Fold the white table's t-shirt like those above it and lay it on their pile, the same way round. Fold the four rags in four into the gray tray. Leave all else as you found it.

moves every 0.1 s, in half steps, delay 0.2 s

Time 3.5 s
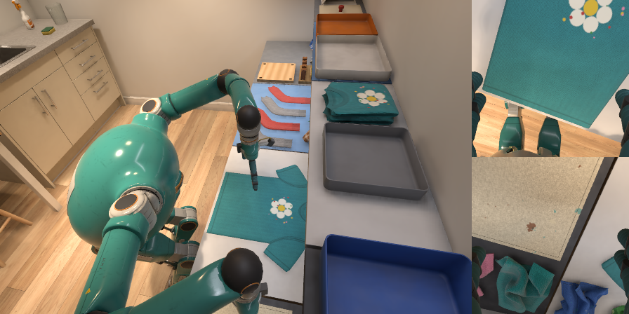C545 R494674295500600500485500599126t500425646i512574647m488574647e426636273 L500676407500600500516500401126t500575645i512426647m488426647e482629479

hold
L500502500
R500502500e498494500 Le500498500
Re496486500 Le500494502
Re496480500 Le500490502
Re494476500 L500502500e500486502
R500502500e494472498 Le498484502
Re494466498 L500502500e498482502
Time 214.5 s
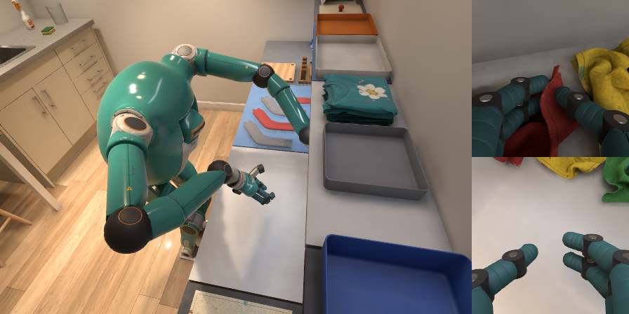C545 R512687391559576526539500408024t500479645i512520646m488520647e437617317 L595713426565567466453500412002t500511645i512492647m488490647e517634495

Lt500495500i500505499m500505500
Lt500494500i500505499m500506500
Lt500494498i500506498m500505498
Lt500482490i500516492m500515492
Lt500472482i500525486m500523487
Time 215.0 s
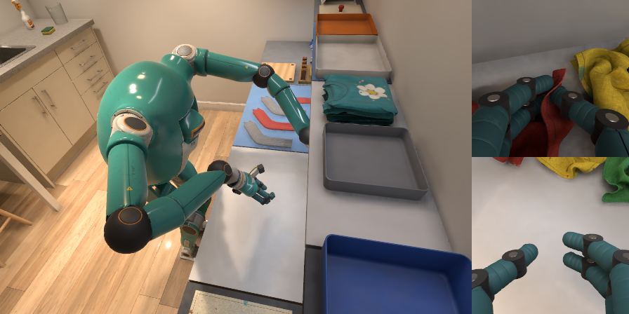C545 R512687391559576526539500408024t500479645i512520646m488520647e437617317 L595713426565567466453500412000t500508647i512495648m488494648e517634495

Lt500469479i500528484m500525485
Li500526485m500524486
Lt500472481
hold
Lm500523487
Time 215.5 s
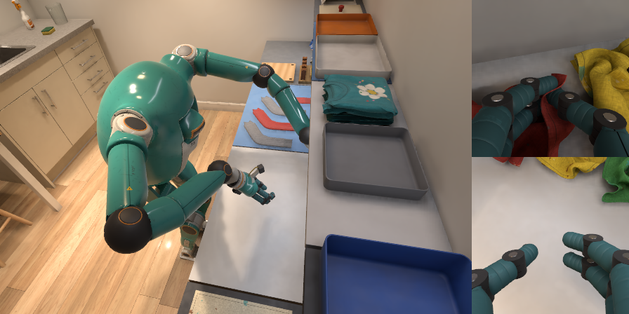C545 R512687391559576526539500408024t500479645i512520646m488520647e437617317 L595713426565567466453500412000t500504645i512499647m488498646e517634495

hold
L500496500
L498488504
L496476508
L491464512e509462525
L487456515e508454531
L485450517e508452537
L481448517e506454538
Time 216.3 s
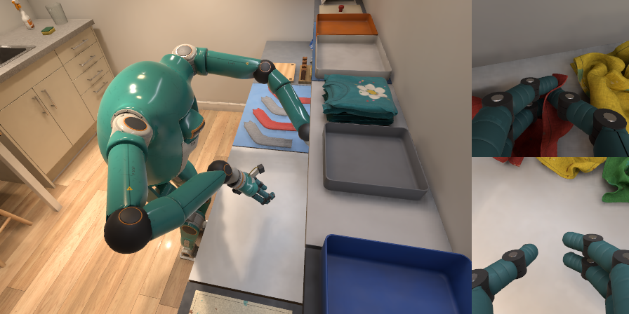C545 R512687391559576526539500408024t500479645i512520646m488520647e437617317 L594707427566567465453500412000t500504645i512499647m488498646e518627500

L477452517e504456536
L475452515e500456534
L471458514e498460534
L469460512e498464530
L465464510500500500500
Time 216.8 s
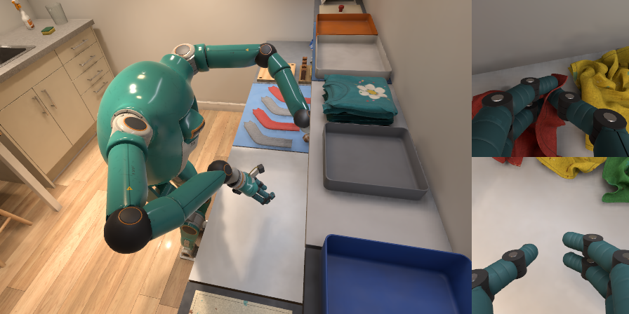C545 R512687391559576526539500408024t500479645i512520646m488520647e437617317 L589695432566567466453500411000t500504645i512499647m488498646e519617508

L461468512
L457466512
L453470513
L449470511
L449472513e493472524
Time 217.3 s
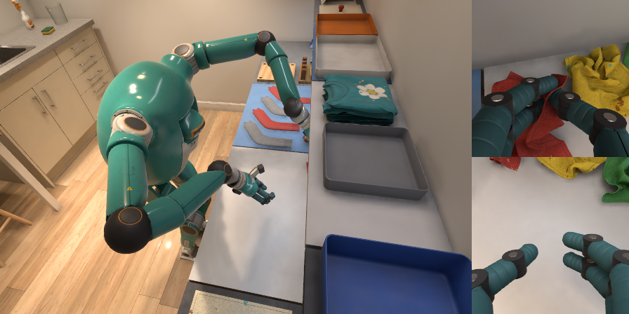C545 R512687391559576526539500408024t500479645i512520646m488520647e437617317 L579685435566567466453500411000t500504645i512499647m488498646e518609517

L449474513e491470522
L449472511
L449470509
R500502500 L451470511
L455464507
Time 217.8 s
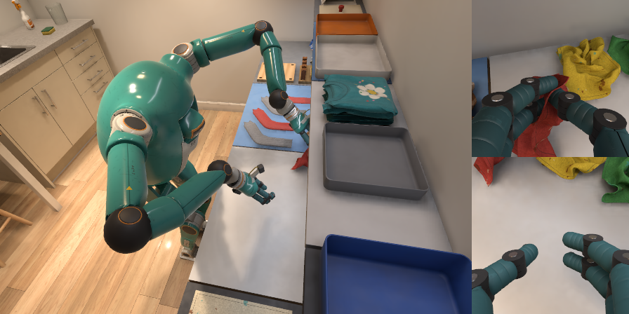C545 R512687391559576526539500408024t500479645i512520646m488520647e437616317 L564676439566567465453500412000t500504645i512499647m488498646e516601525

L456464505
L456464503e490468503
L454464501
L454462497
L456460495
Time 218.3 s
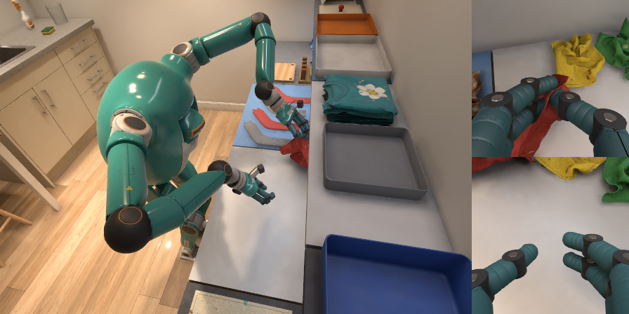C545 R512687391559576526539500408024t500479645i512520646m488520647e437617317 L553667440566567465454500411000t500504645i512499647m488498646e514595528

L458460494
L460458492
L465458490
L469456490e487466489
L473456490e484462491
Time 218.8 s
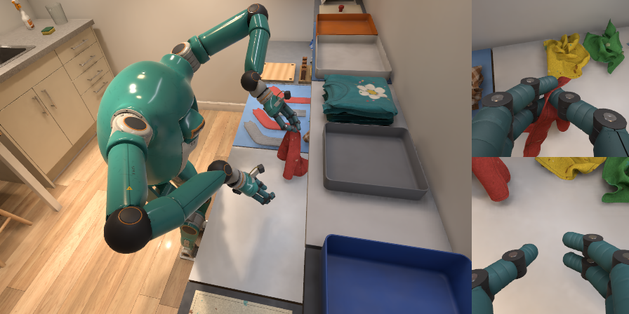C545 R512687391559576526539500408024t500479645i512520646m488520647e437617317 L541657439566567465453500412000t500504645i512499647m488498646e511588527

L475454489
L475452487
L477448485
L479448483
L481450483
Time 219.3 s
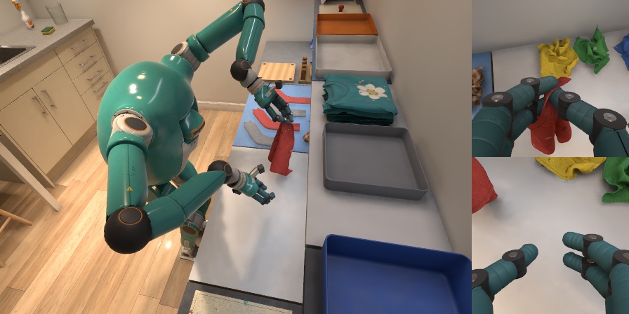C545 R512687391559576526539500408024t500479645i512520646m488520647e437617317 L533644436566567465454500411000t500504645i512499647m488498646e508579525

L483454483
L489460485e485474487
L493472490
L496482494
hold
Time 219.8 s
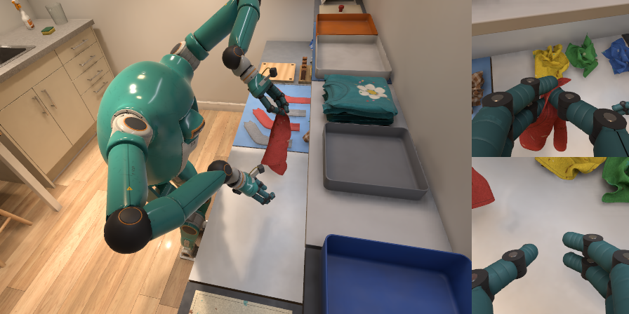C545 R512687391559576526539500408024t500479645i512520646m488520647e437616317 L528630431566567466454500411000t500504645i512499647m488498646e503570522

L500498498
hold
hold
hold
hold
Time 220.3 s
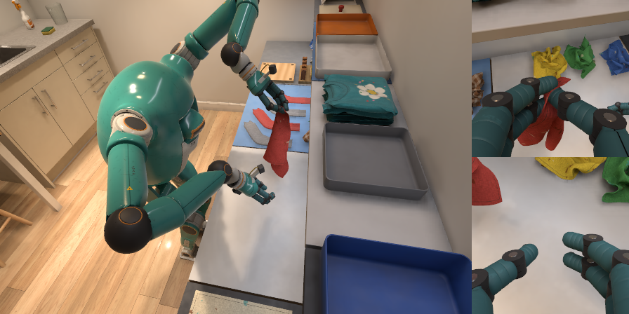C545 R512687391559576526539500408024t500479645i512520646m488520647e437617317 L528629431566567465454500411000t500504645i512499647m488498646e503570522

hold
hold
hold
hold
hold
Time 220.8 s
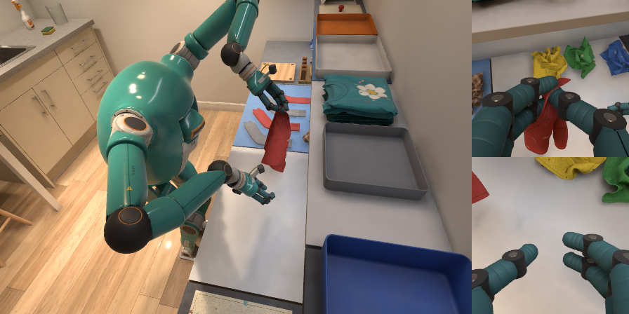C545 R512687391559576526539500408024t500479645i512520646m488520647e437617317 L528629431566567465454500411000t500504645i512499647m488498646e503570522

hold
hold
hold
hold
hold
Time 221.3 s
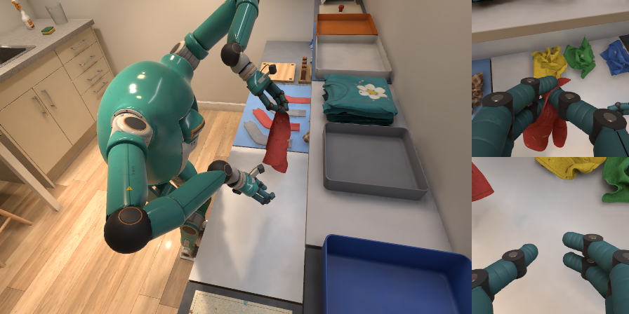C545 R512687391559576526539500408024t500479645i512520646m488520647e437617317 L528629431566567465454500411000t500504645i512499647m488498646e503570522

hold
hold
hold
hold
hold
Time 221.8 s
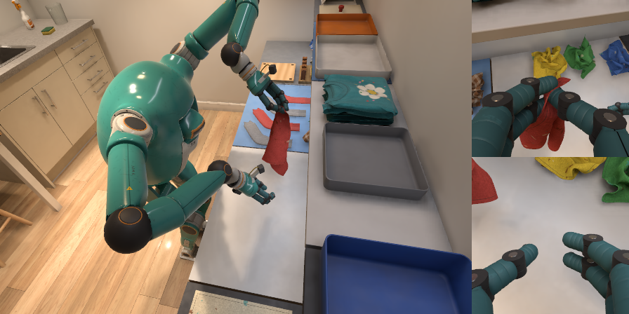C545 R512687391559576526539500408024t500479645i512520646m488520647e437617317 L528629431566567465454500411000t500504645i512499647m488498646e503570522

hold
hold
hold
hold
hold
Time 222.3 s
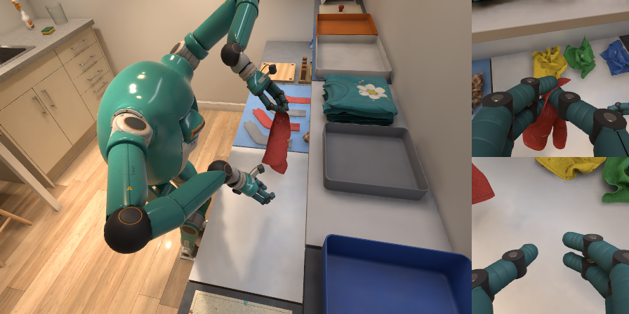C545 R512687391559576526539500408024t500479645i512520646m488520647e437617317 L528629431566567465454500411000t500504645i512499647m488498646e503570522

hold
hold
hold
hold
hold
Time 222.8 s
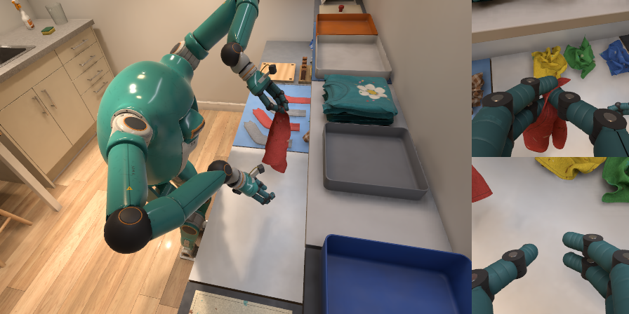C545 R512687391559576526539500408024t500479645i512520646m488520647e437617317 L528629431566567465454500411000t500504645i512499647m488498646e503570522

hold
hold
hold
hold
hold
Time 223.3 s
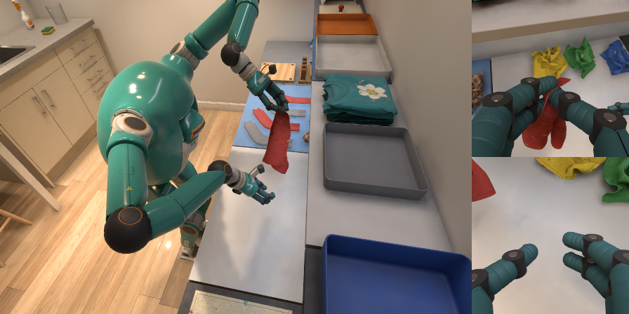C545 R512687391559576526539500408024t500479645i512520646m488520647e437617317 L528629431566567465454500411000t500504645i512499647m488498646e503570522

hold
hold
hold
hold
hold
hold
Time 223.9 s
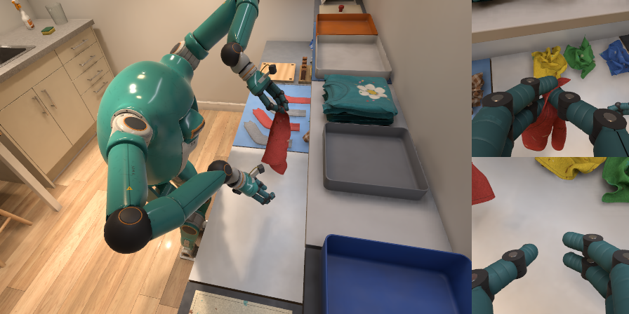C545 R512687391559576526539500408024t500479645i512520646m488520647e437617317 L528629431566567465454500411000t500504645i512499647m488498646e503570522

hold
hold
hold
R502498500500498500500 L500500502500504500500
R504496498500496500500 L500498502500510500500
R508494498500494500500 L500498502502514500500
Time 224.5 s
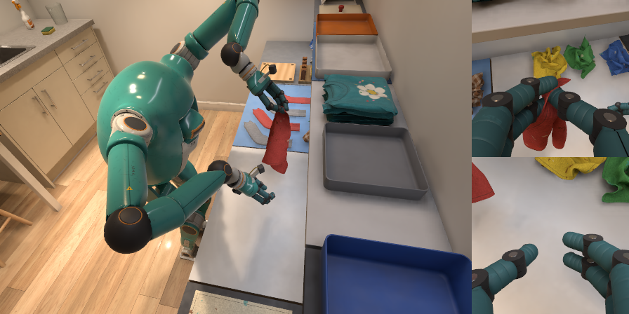C545 R512687391559576526540500408024t500479645i512520646m488520647e437617317 L528629431566567465453500412000t500504645i512499647m488498646e503570522

R512492501500494500500 L500500502502518500500
R514490501500492500500 L500500504500522500500
R514490501500490500500 L500500504500526500500
R516490499500490500500 L500498504502528500500
R516490499500490500500 L500498504502526500500
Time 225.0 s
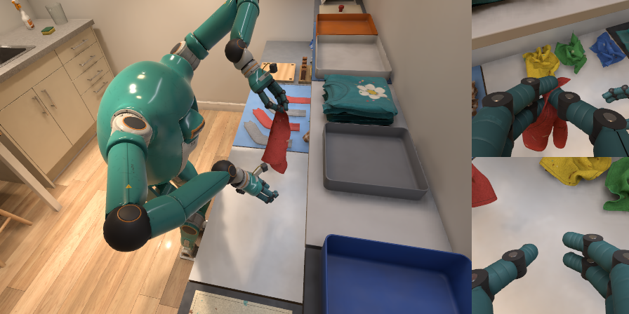C545 R515685391558576529545500411024t500479645i512520646m488520647e437615317 L528629431559567456440500420000t500504645i512499647m488498646e503572528

R516488501500490500500 L500498504500526500500e492510534
R516488501502490500500 L500500504500526502500
R514490501502488500500 L502498504502526502500
R516490499500490498500 L502498504502526500500
R516488499500490498500 L500500504502526500500t500473482
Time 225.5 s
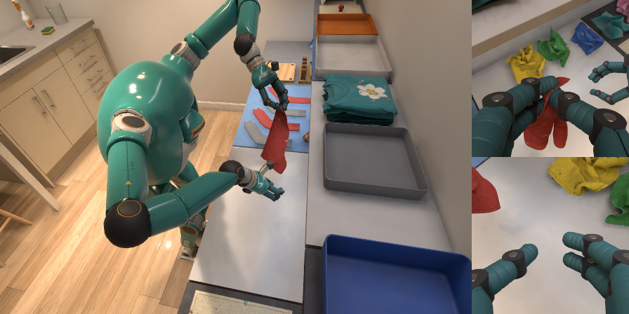C545 R519682391554576535554501416024t500479645i512520646m488520647e438612318 L527629432546568443422500438000t500504644i512499646m488498646e501576538

R516488501500490500500e512484507 L500500504502528500500
R516488501500490500500 L500500504502526500500
R516488501500490500500 L502500502500526500500
R516490499502490500500 L500498502500526500500
R516488499502490498500 L500496502500528500500
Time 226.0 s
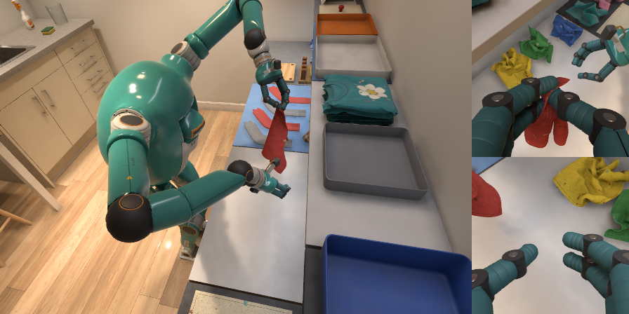C545 R523678391551576540562500421024t500479645i512520646m488520647e440609319 L527628433531569435409501458000t500503644i512499646m488498646e501579544

R516488499500490498500 L500498502502528500500
R516490501500490500500 L502500504502526500500
R516490501500490500500 L502500504502526500500
R516488501500490500500 L500500502502528500500e508516500
R516488499500490500500 L500500502502528500500
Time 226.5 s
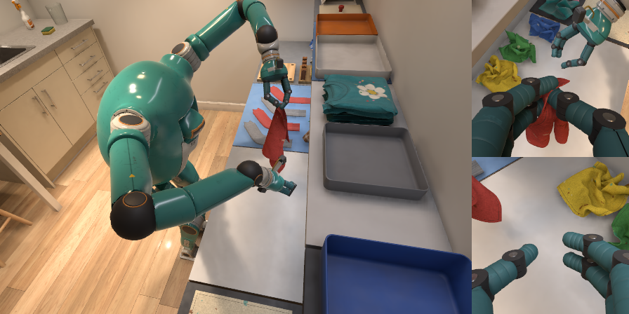C545 R528675391547575546569500428024t500479645i512520646m488520647e443609320 L527628434512570430401501484000t500503644i512499646m488497647e502586547

R514490499500490500500 L500498502500526500500
R514490499500490498500 L500500502500524500500
R512490501500492498500 L500500502502522500500
R508494500500494500500 L500500500502516500500
R506496500500496500500 L500500500500510500500
